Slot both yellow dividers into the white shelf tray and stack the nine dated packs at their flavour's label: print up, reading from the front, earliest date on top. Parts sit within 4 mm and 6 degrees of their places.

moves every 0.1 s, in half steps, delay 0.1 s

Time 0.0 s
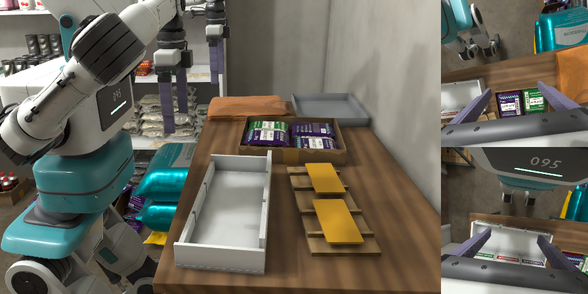C524 R472580466500600500513500599128e458524393 L496578568500600500513500599128e430523603

hold
R500494500 L500494500
R500480500e500482500 L500482500e500482500
R500464500e500464500 L500464500e500464500
R500454500e500454500 L500452500e500454498
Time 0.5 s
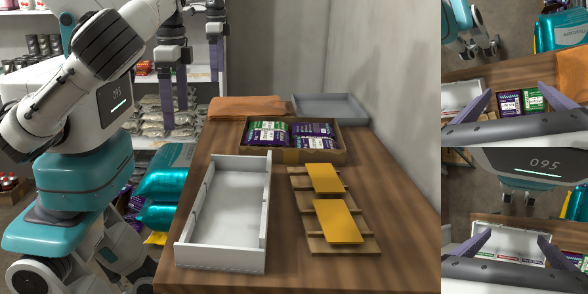C524 R472575466500600500513500599128e458520393 L496574568500600500513500599128e430519603

R500450500e498454502 L500450500e500454498
R500454500e500456500 L500454500e500456498
R500460500e500460500 L500460500e500458500
R500472500e502464498 L500472500e500464504
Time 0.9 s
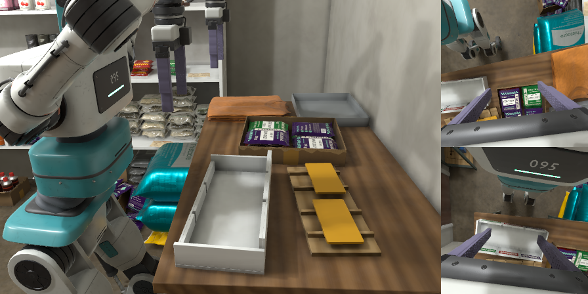C524 R472565466500600500513500599128e458510394 L496564568500600500513500599128e430509602

R500488500e502478498 L500488500e500480504
R500498500
hold
L500498500
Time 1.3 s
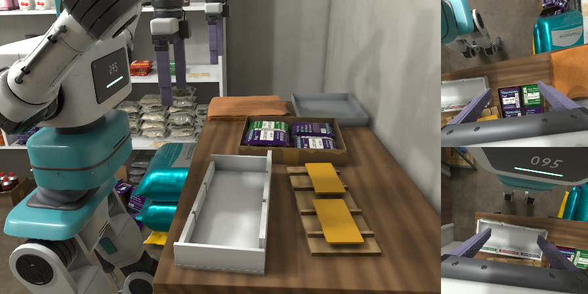C524 R472564466500600500513500599128e458508393 L496563568500600500513500599128e430507603

hold
B501500501
B509500505
B524500513
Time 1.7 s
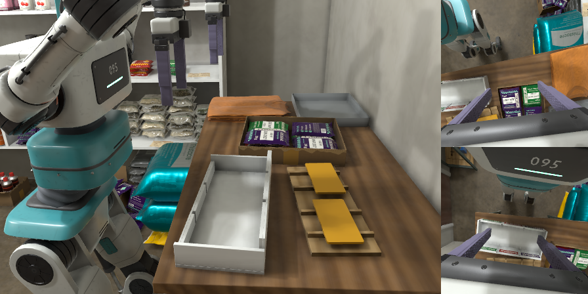C524 R473563467500600500513500599128e460508394 L496562568500600500512500599128e431507603

B539501522
B549501527
B551501528
B545501525
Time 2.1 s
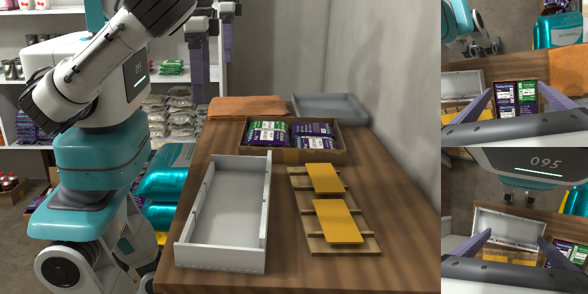C524 R494564470500600500505500600128e486508397 L509562573500600500505500600128e441507603

B533501519
B516500510
hold
hold
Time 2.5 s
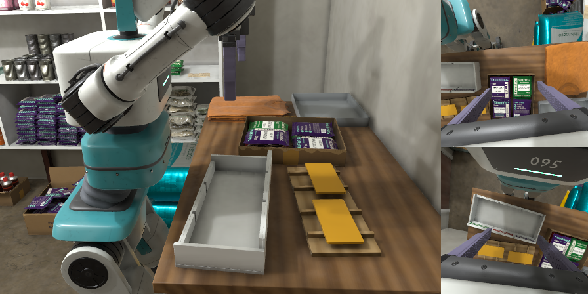C524 R503564473500600500502500600128e498508399 L515562576500600500501500600128e446507603

hold
hold
hold
hold
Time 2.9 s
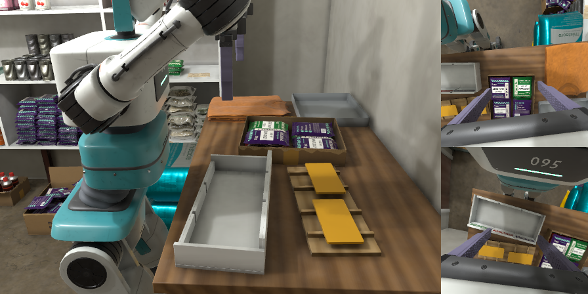C524 R502564473500600500502500600128e497508399 L514562576500600500501500600128e445507603

R516512489500512500500
R537528477500526500496
R559544464500544500500
R578556454500556500493
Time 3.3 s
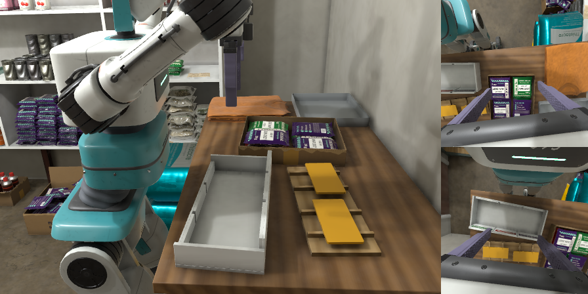C524 R510569468500600500521500598128e498511395 L514562576500600500501500600128e446507603

R588564447500564500500e503530464
R594566445500566498500e501528468
R594566443500568498500e505530474
R594566443500568498500e509530482
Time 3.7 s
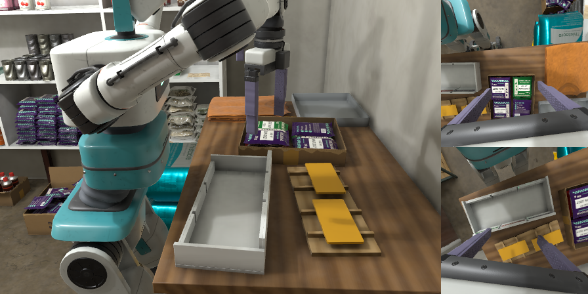C524 R530583457499600500565500576127e499518388 L514562576500600500501500600128e446507603

R594568443500568498500
R594568445498568498491
R592572447498566498500
R588576449500562498500
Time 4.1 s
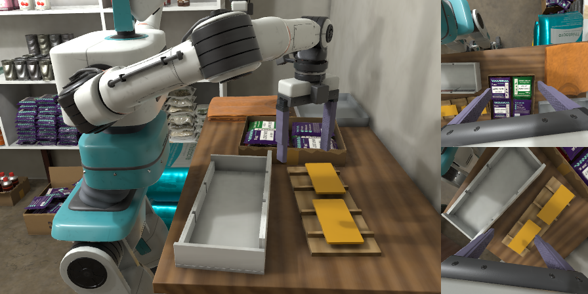C524 R550599444499600500594501534112e503526387 L514562576500600500501500600128e446507603

R580580455500556498500
R567580462500548498500
R543568475500532498500
R522550489500514498500e510522508
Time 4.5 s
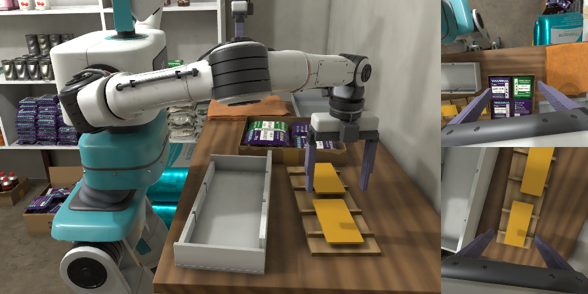C524 R564615436499600500600501499112e507535389 L515562576500600500501500600128e446507603

R508526498500504498500e504504506
R502508502e500498502
Re500498500
hold
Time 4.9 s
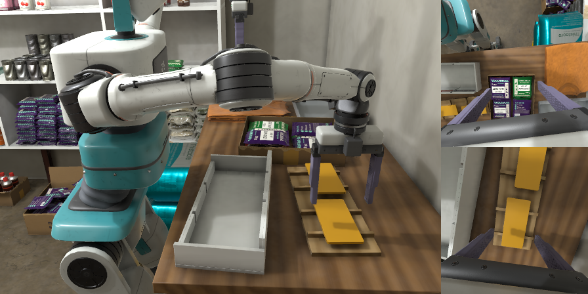C524 R565619436500600500600500497112e508536390 L514562576500600500501500600128e446507603

R500502500
R500518500
R498538500
R498560500
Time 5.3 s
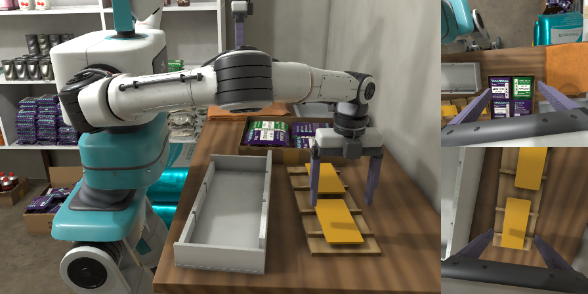C524 R565623435500600500600500497112e508538390 L514562576500600500501500600128e446507603

R500570500
R500562500
R500544502
R500522500500502498500
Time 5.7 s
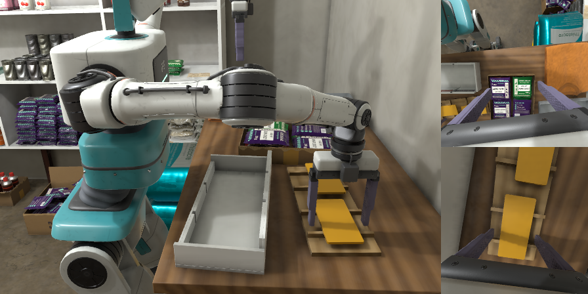C524 R565636436499600500600501497112e510545391 L514562576500600500501500600128e446507603

hold
hold
R500500500500500500460
hold
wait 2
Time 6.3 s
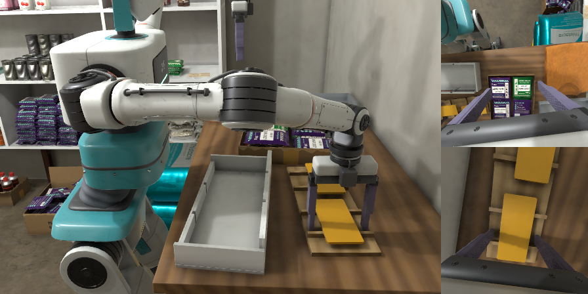C524 R565637435500600500600500497112e510545391 L514562576500600500501500600128e446507603

hold
hold
hold
hold
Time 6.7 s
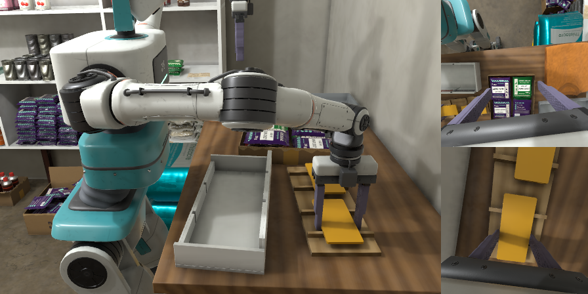C524 R565637435500600500600500497079e510545391 L514562576500600500501500600128e446507603

R500500500500500500492
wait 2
R500476500 L498522492498502496500
R500448500 L497546482494504490500
R500416502 L495574470491506482500
R498400504500498500500 L495594460489508478500
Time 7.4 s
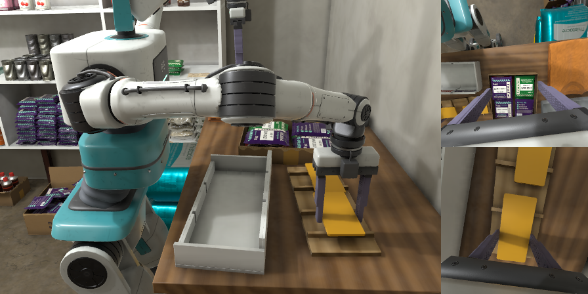C524 R565627436501600500600499497079e508540389 L514572572507600496504503600128e443515609

R494414514504490498500 L495588458489508480500
R489442528510484496500 L497572462491506482500
R487456534512482496500e488478488 L499566464491506484489e491584522
R480460551516472491500 L504570450488510486500e494556514
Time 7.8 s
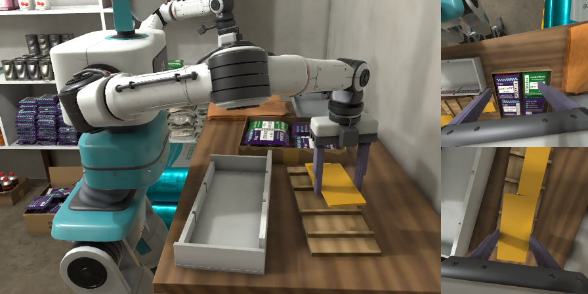C524 R563612441503600506600497507079e505533387 L513589564522597488510510599128e440535617

R470468575525456485500 L508578430482514487474
R465480585529452481500 L513566422480514493500
R470490577525456481500 L518538429480514499500e562622508
R472494571523460481500 L522522435480512505480e576646492
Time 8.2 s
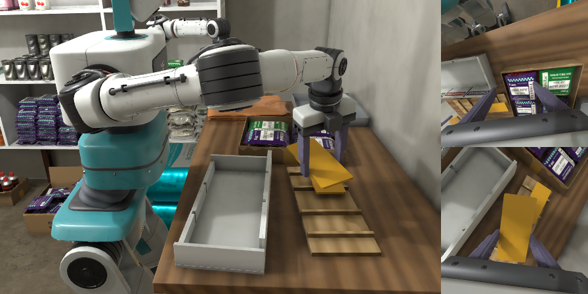C524 R556607457511596526591480537079e502534381 L516602548525593473522522595102e446552618

R470492577523460477500 L528508429478512511500e597636469
R465490585525456471500 L535492415477516517478e616608452
R461490591525452465500 L541472407475520523500
R461488593525452461500 L545456405473520529477
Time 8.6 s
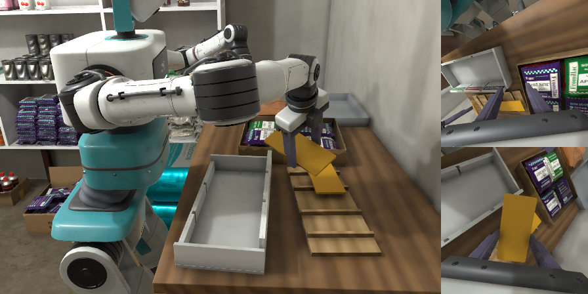C524 R549605475519586547567454558079e501538377 L524601531509589454528542586060e471576609

R463488589523456459500 L545448407473520533500
R465486585521462459500e506516502 L545444411475520533490e609494417
R470488569517470467500e508510508 L538452427479516525500e580478437
R476492549513478476500 L528464451485510518500e549478458
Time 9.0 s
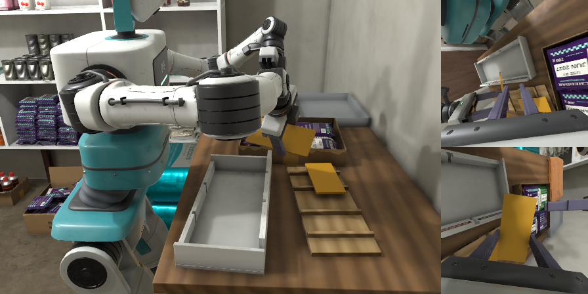C524 R541602493526571566532430563079e502542378 L533589512481578440528563573030e495577591

R485496528506488486500 L515480472490504510500e525484479
R494498512502496494500
hold
hold
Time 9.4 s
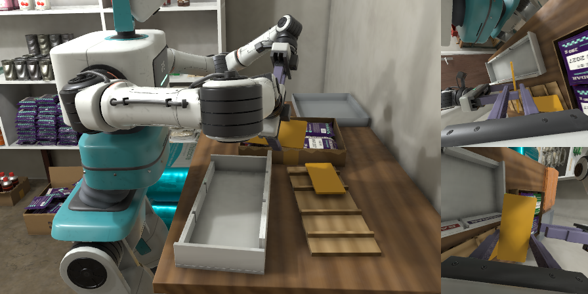C524 R539601497526567569523426563079e503543378 L535587509476574437526567569030e498575588

L498512492
R502500498 L493524480
L487538470
L483544463500502498500
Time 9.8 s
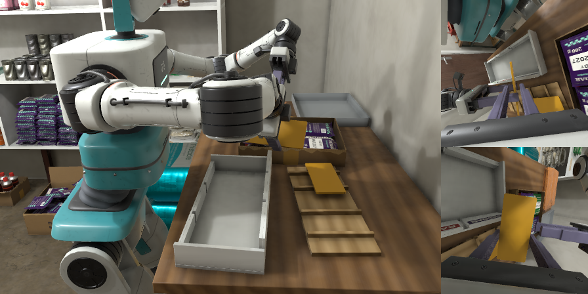C524 R539601497526567569524426563079e503543378 L534592505477574437526567569030e497578588

L485540468
L491526476
L496512488
hold
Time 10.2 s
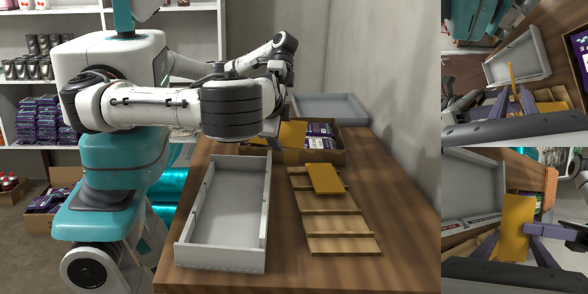C524 R539601497526567569524426563079e503543378 L531598500477575438528567569030e497581586

hold
L500500500500498500470
hold
hold
hold
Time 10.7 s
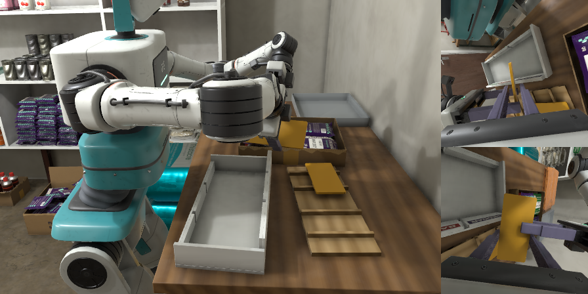C524 R539601497526567569524426563079e503543378 L531598500477575437527567569028e496581587

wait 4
R500500500500500500525
hold
hold
hold
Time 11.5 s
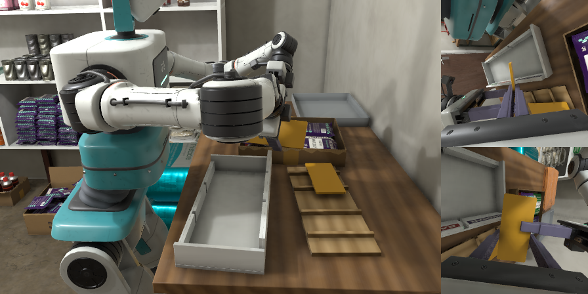C524 R539601497527567569524426563079e503543378 L531598500477574437527567569005e496581587

hold
L500500500
hold
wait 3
R492486486
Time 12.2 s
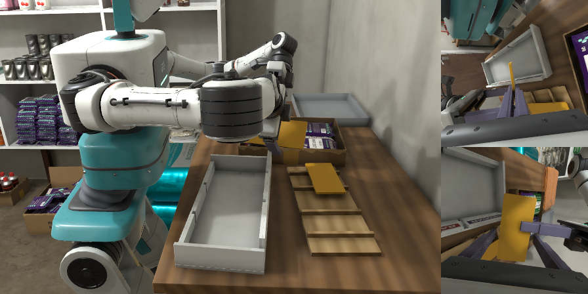C524 R539601497527567569524426563104e503543378 L531598500477575437527567570005e496581587

R487472466 L498500498
R490474442494500502500 L486502490508498498500
R495484420488500506500 L473506479520496497500
R501496394482500507500 L455508467534492493500
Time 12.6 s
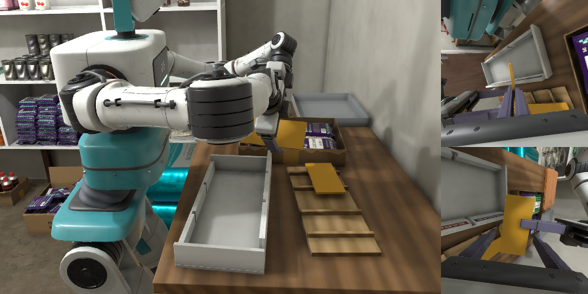C524 R537597487526569567525428565104e495541369 L529599498478577441527563573005e498580586

R504506372476500509500 L441510458544490491500
R504510364474500511500e445494454 L432510452548488490500
R506510364474500511500e449492460 L430510450548486488500e563430420
R506510362472500511500e455494469 L432508452546486487500e561398412
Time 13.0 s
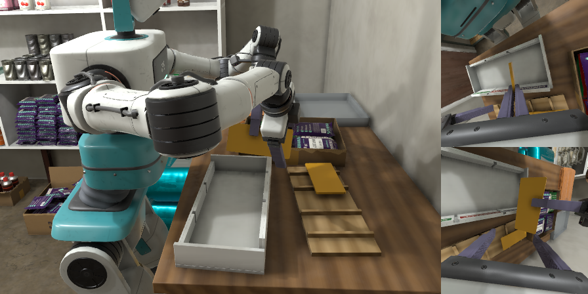C524 R538598460521581554529442576104e483540359 L516601489488594468523534591005e509570572

R507510360472500511500 L437506458544486487500e549384404
R507510360472500511500e478498489 L451504466534488489500e531404413
R509510360472500511500e473502483 L467502477522492493500e512432436
R508508362472500509500e474500487 L484502489510496498500e505466468
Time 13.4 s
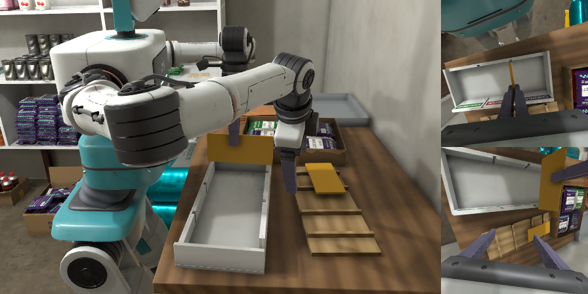C524 R540599430514592537533460586104e475540353 L504602480500600498516502599005e517549554

R507508360472500509500e480496491 L496500498
R507508360470500511500
R507508360470502511500
R508506364472502509500
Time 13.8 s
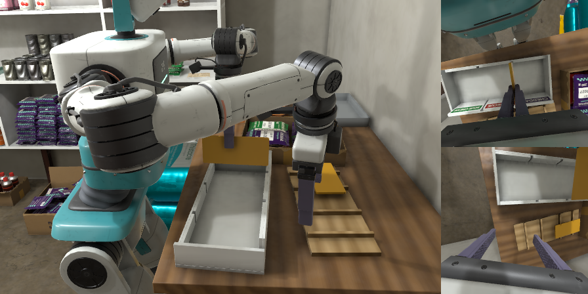C524 R541601401506598518534481592104e471540351 L503603480500600500515500599005e517548553

R508506374474500509500
R505506402480500507500
R504504432484502505500
R503502462
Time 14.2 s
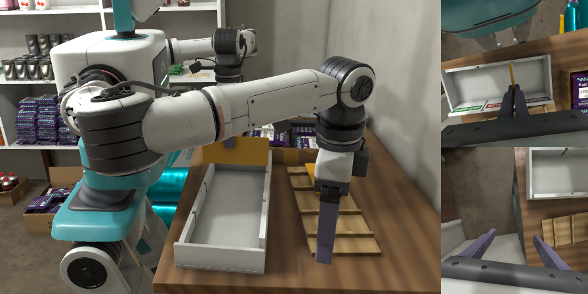C524 R542602377501600503535497594104e471541351 L503603480500600500515500599005e517548553

hold
hold
R500500500
L500502500
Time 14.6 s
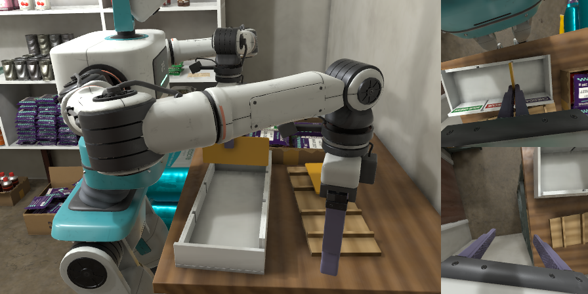C524 R542602374500600500536500593104e471540351 L503603480500600500515500599005e517548553

L500512500
L500522500500500498500
L500526500
L500528500
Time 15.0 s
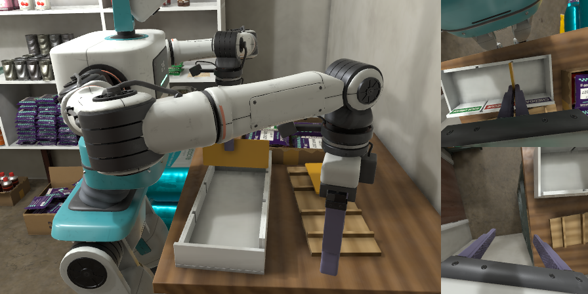C524 R542602374500600500536500593104e471540351 L503606480501600500515500599005e517550553

L500534502
L502540500
L502546500
L500548500
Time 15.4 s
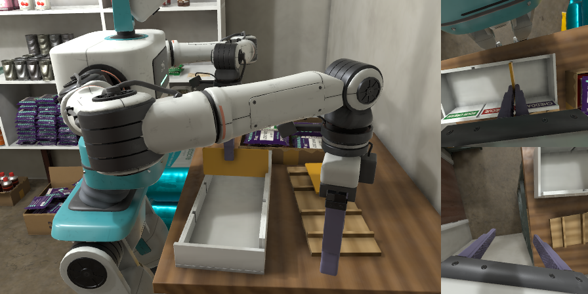C524 R542602374500600500536500593104e471540351 L503614480501600500516500599005e517555553

L500546500
L500544502
L500538502
L500528502
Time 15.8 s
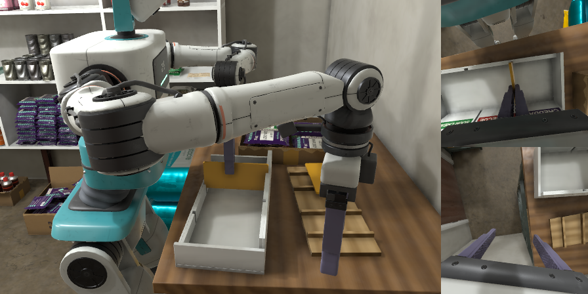C524 R542602374500600500536500593104e471540351 L503624480501600500516500599005e516560554

L500516502
hold
hold
L500500500500500500500
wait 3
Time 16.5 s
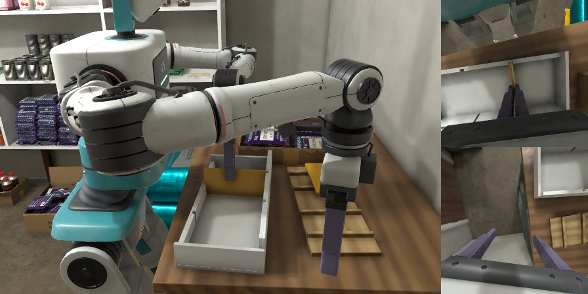C524 R542602374500600500536500593104e471540351 L503627480501600500516500599005e516561554

L500500500500500500525
hold
hold
hold
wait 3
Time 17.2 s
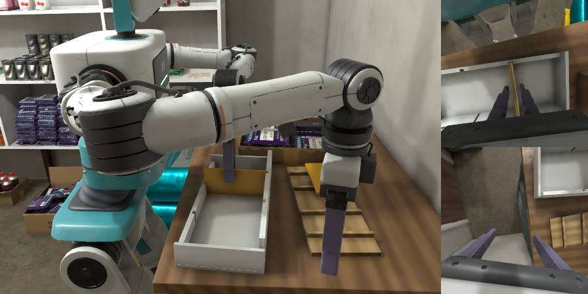C524 R542602374500600500536500593104e471540351 L503627480501600500516500599030e516561554

hold
L500478500
L502454502
L506436502500504500503
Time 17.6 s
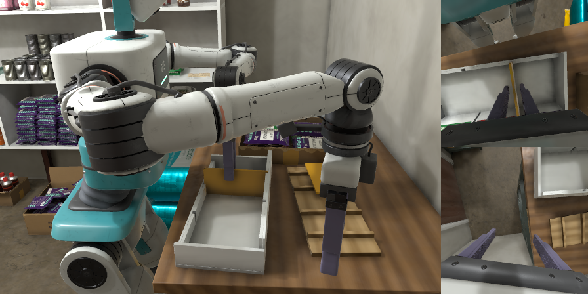C524 R542602374500600500536500593104e471540351 L503622480501600500516500599030e516559554

L520428503500512500516
L556438506502534500500
L592458511502556500532
L614478514500568500500
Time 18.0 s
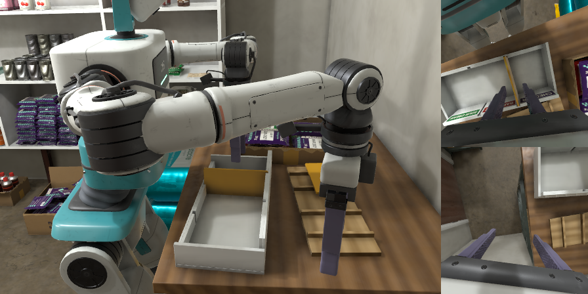C524 R542602374500600500536500593104e471540351 L515609481501600500539500592062e516552556

L622492514500574500516
L626500516500578500500
L626504514500578498516e503494484
L626510514500576496500e505492472
